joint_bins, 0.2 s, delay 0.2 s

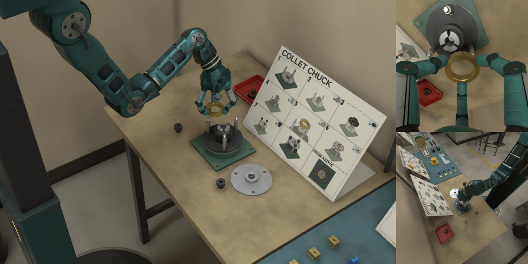R joints -7 17 95 -37 -95 -119, 500 -16 990, 0 1 -100, -45 89 0, 52, tips 0 -34 152, 29 17 152, -30 17 152. Torso joints 836. Base. Camera -266 -998 2101, 41 58 -70, 81 -59 -1

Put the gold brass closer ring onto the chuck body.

130 126 119 128 138 133 64 128 128 128 128 128 128 128 128 128 128 128 128 128
